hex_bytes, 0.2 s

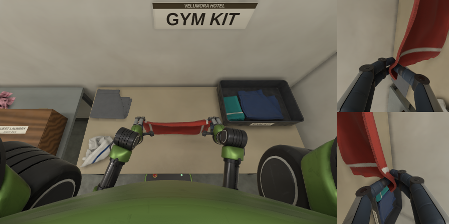R 234 716 299, -7 55 84, 0 -84 55, 0, tips 0 -7 145, 12 2 147, -12 3 147. L -144 718 298, 6 54 84, 1 84 -54, 0, tips 0 6 145, 12 -4 146, -12 -4 147. Base. Head 0 64. Camera 1028, 0 90 44, 100 0 0

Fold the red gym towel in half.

7F879F81182C801806FF48008008008008008008008008007F185A80C7E080E807FF8800800800800800800800800800800800800800800
